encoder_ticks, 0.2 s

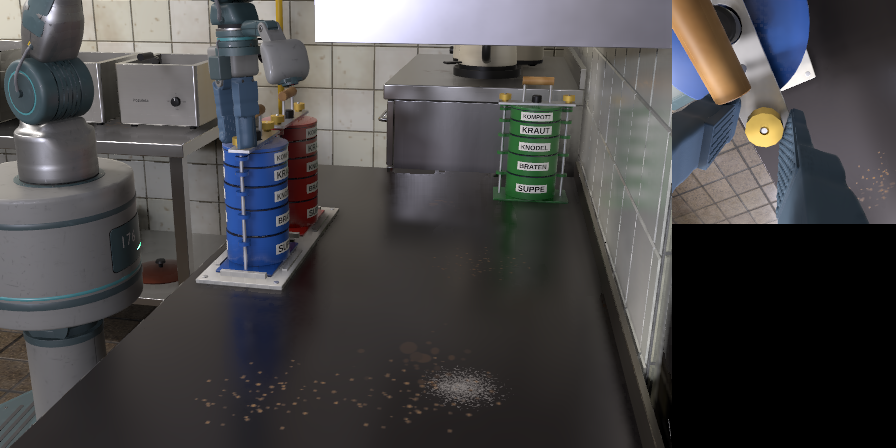R joints 27 15 109 -2 52 108, 469 -228 238, 5 -5 -100, 72 -69 7, 33. Torso joints 19. Base. Camera 770 -1426 505, -12 94 -32, 99 13 0
2353,2215,3288,2030,2643,3278,33,19,0,0,2048

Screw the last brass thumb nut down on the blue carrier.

2355,2216,3288,2061,2642,2917,38,19,0,0,2048
